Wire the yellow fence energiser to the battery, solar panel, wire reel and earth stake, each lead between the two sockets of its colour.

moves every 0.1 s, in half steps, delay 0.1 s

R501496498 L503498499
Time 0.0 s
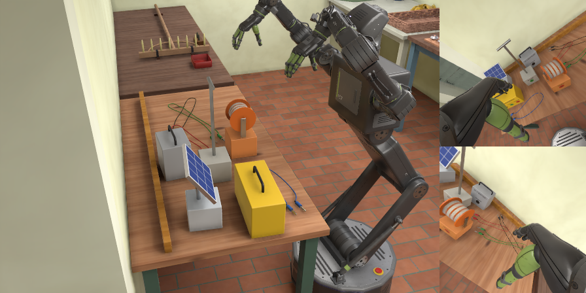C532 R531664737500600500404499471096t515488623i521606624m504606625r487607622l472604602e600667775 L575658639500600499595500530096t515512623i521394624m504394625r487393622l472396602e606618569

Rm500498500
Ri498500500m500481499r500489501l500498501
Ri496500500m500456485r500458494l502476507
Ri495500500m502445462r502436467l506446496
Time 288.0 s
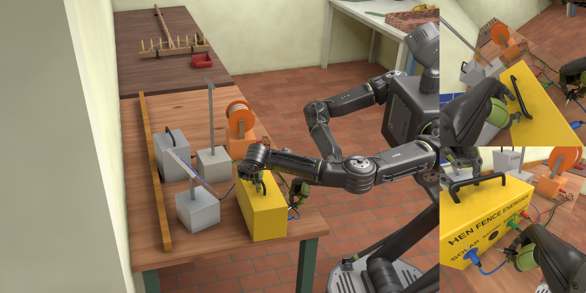C532 R560753556467588466447513584001t514536624i516559625m507545563r490542556l478542551e591699626 L525726551509600502521500402016t515475624i515431626m507457574r490459566l479461559e592679498

R502496501487536494500
R502496501487534494500e505506485
R500496500486534496500e501494485
R502496501486534496500e498488486
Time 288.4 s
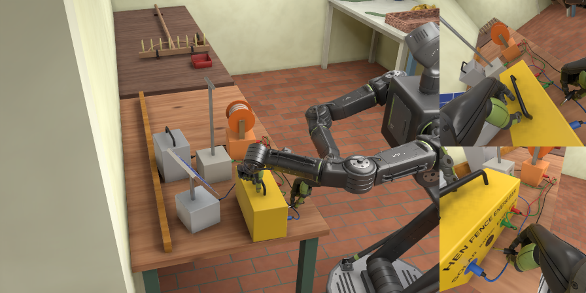C532 R560752556463587467472523593001t514536624i516559625m507545563r490542556l478542551e593701622 L525726551509600502521500402016t515475624i515431626m507457574r490459566l479461559e592679498

R502496501486530496500
R502494501488524497500e498492495
R502496501494512499500t505521492r500501499
R501496503
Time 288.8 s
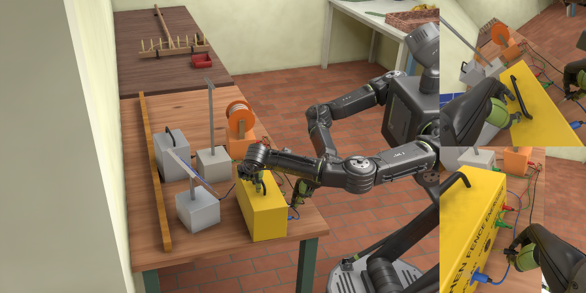C532 R560752556458585467492532594001t513536624i516559625m507545563r490542556l478542551e592700620 L525726551509600502521500402016t515475624i515431626m507457574r490459566l479461559e592679498

R503498504500500500500
hold
R502498501
hold
hold
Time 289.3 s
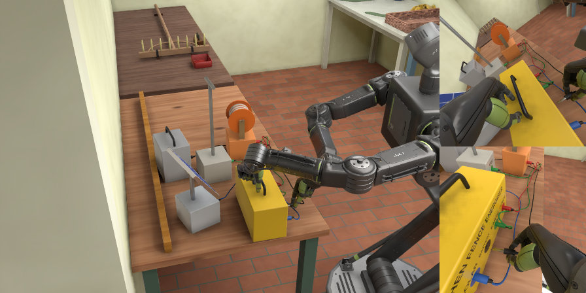C532 R560752556458585468492532594001t514536624i516559625m507545563r490543556l478542551e592699620 L525726551509600502521500402016t515475624i515431626m507457574r490459566l479461559e592679498

R501498503498506504500
R499498502498510508500
R500498500498512508500
R500498500499510506500
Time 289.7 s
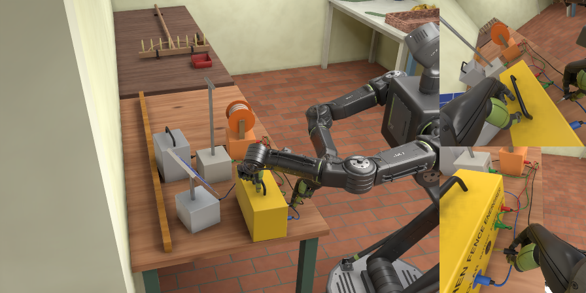C532 R559752556453583469496533594001t514536624i516559625m507545563r490543556l478542551e593700619 L525726551509600502521500402016t515475624i515431626m507457574r490459566l479461559e592679498

R500498500500506504500
hold
hold
R493500501501502498500
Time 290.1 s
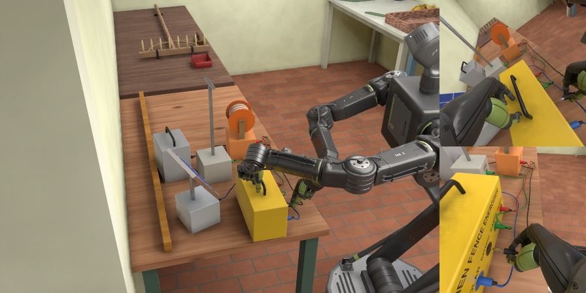C532 R559752556450582471499533594001t514536624i516559625m507545563r490543556l478542551e593700618 L525726551509600502521500402016t515475624i515431626m507457574r490459566l479461559e592679498

R485500499
R482498496499502497500
R486498498t506521492
R493498501
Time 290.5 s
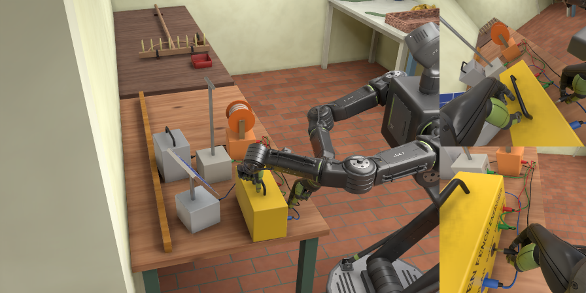C532 R556752555451583472501533595001t514536624i516559625m507545563r490543556l478542551e593699616 L525726551509600502521500402016t515475624i515431626m507457574r490459566l479461559e592679498

hold
hold
R493498501 L508510502
R487498500 L512522503e506506492
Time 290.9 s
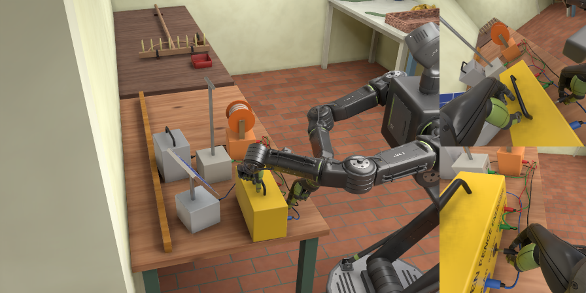C532 R554752555452583472501533595001t514536624i516559625m507545563r490543556l478542551e593699616 L525727551509600502521500402016t515475624i515431626m507457574r490459566l479461559e593680497

R483498499 L512516503
R481496498 L510510502
R479498499 L510510502t501501500
R479498499499500502500 L510510502
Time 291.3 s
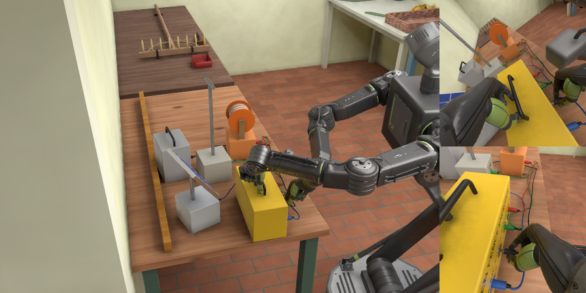C532 R552752554452583472501532595001t513536624i516559625m507545563r490543556l478542551e593698615 L526728551508600502522500402016t514475624i515431625m507457574r490459566l479461559e593679496

R476496500 L511510501t502501501
R476496500 L511510501t503501501
hold
Lt505502501
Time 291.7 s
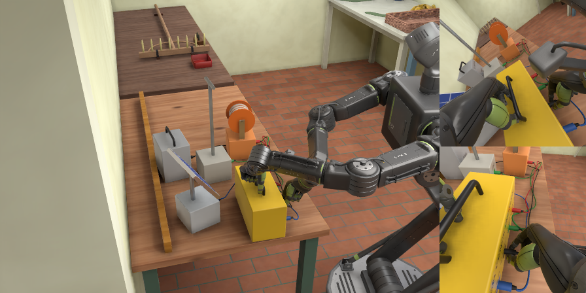C532 R548752554452583472500533595000t512537623i516559625m507545563r490543556l478542551e593697613 L527728551508600502522500402015t512474624i515431625m507457574r490459566l479461559e594679495

Rt509521492
Lt506503501
Lt507503501
R495498502 L505508503
R497498501 L497506501t508504501
R501498503t505513496i502486495 L493504501i500502500
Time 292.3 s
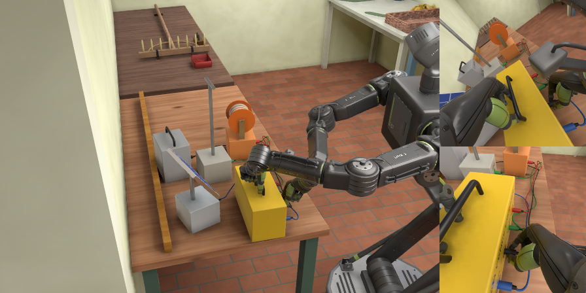C532 R548752554452583472500533595000t513537624i516559625m507545563r490543556l478542551e593697613 L527728551508600502522500402015t513474624i515431625m507457574r490459566l479461559e593679495

Rt500502499i500498499 L494500499i500501500
Rt499498500i500502500 L496496500
Rt500497500i500504500 L498492499
R505492504t501492500i500508500m500500502r500499501l500499501 L500488500t499502501
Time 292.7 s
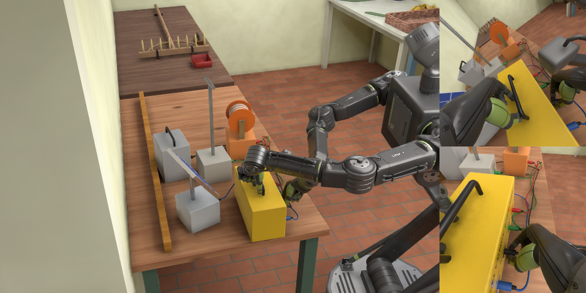C532 R548752554451583472500533595003t512535624i516560625m507545562r490543556l478542551e593697613 L525728551509600502521500402017t520476625i515432626m507457574r490459566l479461559e592679498

R509478509501500503500t502489500i499509500r500499502 Lt496499500
R516468512499502506500t502492500i500506500m500499507r500498506l501498505 L503494504t495498499i500499500
R524470514500504509500m499500506r500499505l501499504
R525480512500504509500m499500506l501499506
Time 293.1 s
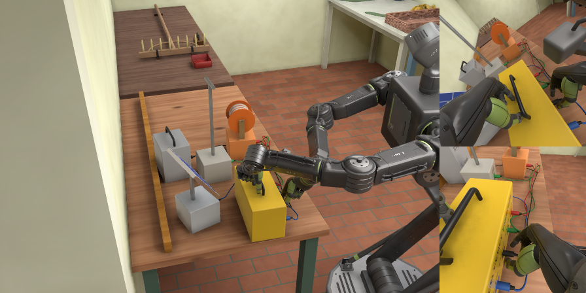C532 R549749555449581472500533595017t514525624i515569625m507545565r490541558l478541552e592696615 L524727551509600502521500402017t517477625i515431626m507457574r490459566l479461559e592679498

R514490507499502506500t500500501i499499500m500500505r500500502
Ri499499500m500499504r500500502l500499504
Rr500500502l500500502
Rr500500502l500500501
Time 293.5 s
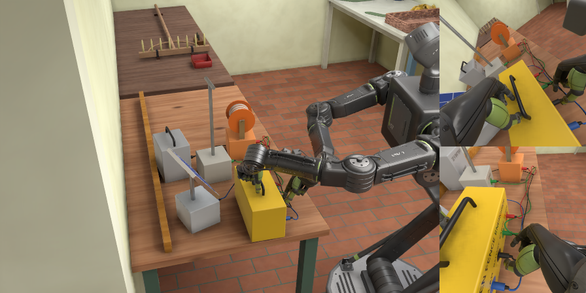C532 R552746556445579473500533594017t515524625i515569625m506544573r490541563l479539558e592696617 L524727551509600502521500402017t515476624i515431626m507457574r490459566l479461559e592679498

Rm500500501r500500502
Rr500500502
R504496502
hold
R504498502
hold
L505498503
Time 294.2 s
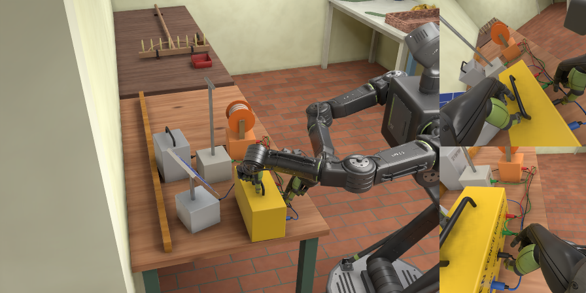C532 R552746556445579473500533594017t515524625i515569625m506543574r490541566l478539559e592696617 L524727551509600502521500402017t515476624i515431626m507457574r490459566l479461559e592679498

R502496501 L504496502
R503482508500498500500 L497484501
R505466518503496499500e490470517 L492468498
R512452541506486496500e482454542 L489446490
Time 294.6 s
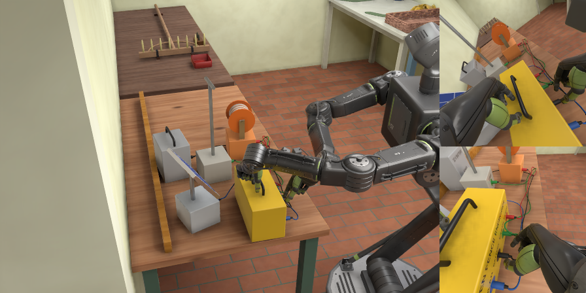C532 R553744557446579472499533595017t515524625i515569625m506543574r490541566l478539559e592695618 L524725551509600502521500402017t515476624i515431626m507457574r490459566l479461559e592678499

R518444564508476493500e480446575 L492428483
R523438577511470492500e483422587 L497418479
R526436581512468493500 L501418474
R528436582512468493500 L504434478
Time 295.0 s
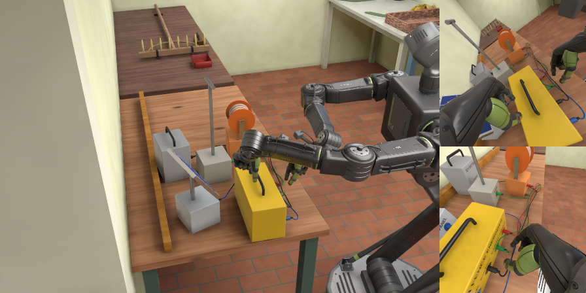C532 R557732570454583469483527595017t515524625i515569625m506543574r490541566l478539559e588682632 L521709546509600502522500402017t515476624i515431626m507457574r490459566l479461559e591671501

R526436581513468491500e514390586 L506454483
R523434582515468492500e527372584 L503474493
R525432583514468493500e537408586
R528436580514468493500e540448592
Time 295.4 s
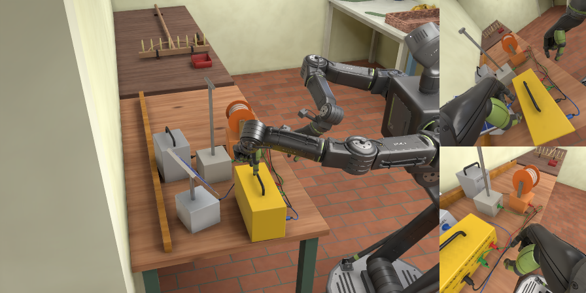C532 R562718588467589467461519590017t515524625i515569625m506543574r490541566l478539559e590661651 L521701543509600502522500402017t515476624i515431626m507457574r490459566l479461559e592666502

R527436579513468495500e547462593
R525436578513468495500
R525434578514470498500
R528436577516470499500 L504498500
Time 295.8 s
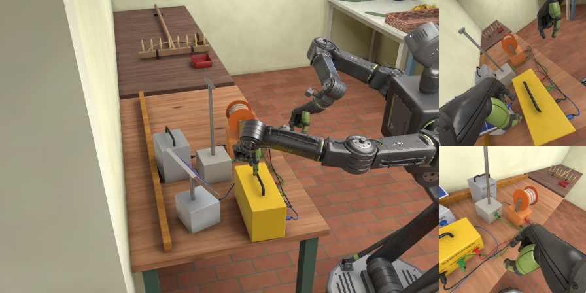C532 R568704605477593470441512580017t515524625i515569625m506543574r490541566l478539559e601651671 L521701543509600502522500402017t515476624i515431626m507457574r490459566l479461559e591666503

R528436577516468499500
R525438574513470500500
R523442568513472500500
R521454554511478501500
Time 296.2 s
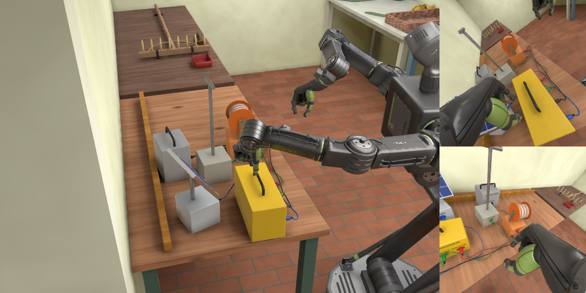C532 R574691622483595475424503565017t515524625i515569625m506543574r490541566l478539559e616648690 L522701543509600502522500402017t515476624i515431626m507457574r490459566l479461559e591666502

R515466538508484502500
R508480520
R505492504503498499500
hold
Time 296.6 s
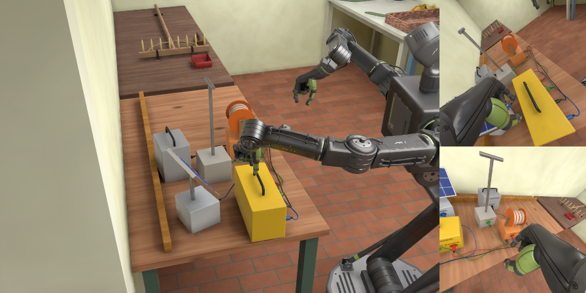C532 R576685630485596478418500557017t515524625i515569625m506543574r490541566l478539559e626650698 L522701543509600502522500402017t515476624i515431626m507457574r490459566l479461559e591666503

R502498496500500500500
hold
R503498499
hold
R502498496 L504498495
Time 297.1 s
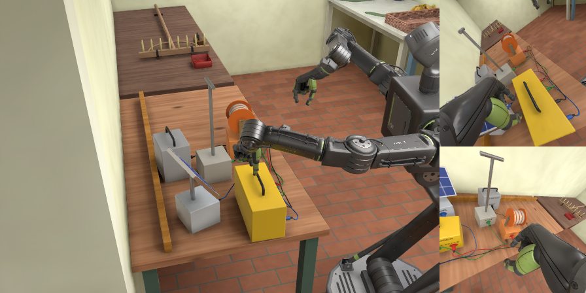C532 R576685630485597479418500557017t515524625i515569625m506543574r490541566l478539559e626650698 L522701543509600502522500402017t515476624i515431626m507457574r490459566l479461559e591666503

hold
hold
hold
hold
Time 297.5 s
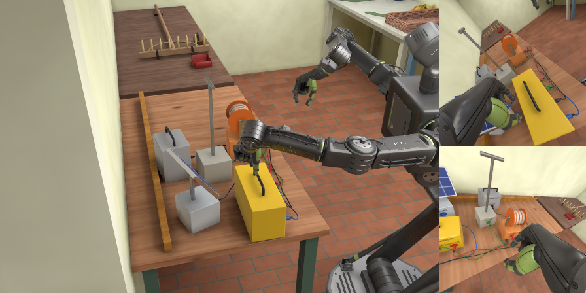C532 R576685629485597479418500557017t515524625i515569625m506543574r490541566l478539559e626650698 L522701543509600502522500402017t515476624i515431626m507457574r490459566l479461559e592666502

hold
hold
hold
hold
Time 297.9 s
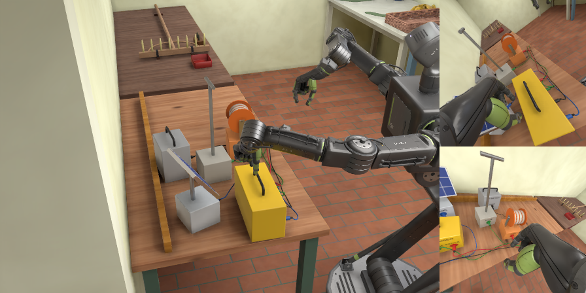C532 R576685629485597478418500557017t515524625i515569625m506543574r490541566l478539559e626650698 L522701543509600502522500402017t515476624i515431626m507457574r490459566l479461559e592666502

hold
hold
hold
hold
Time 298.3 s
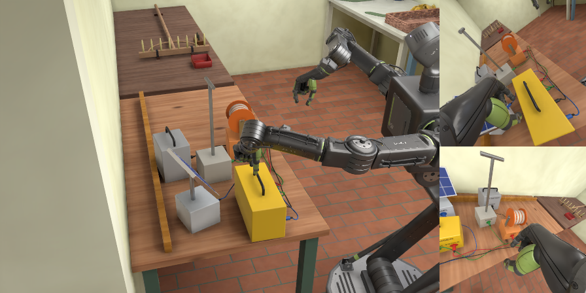C532 R576685629485597478418500557017t515524625i515569625m506543574r490541566l478539559e626650698 L522701543509600502522500402017t515476624i515431626m507457574r490459566l479461559e592666502

done
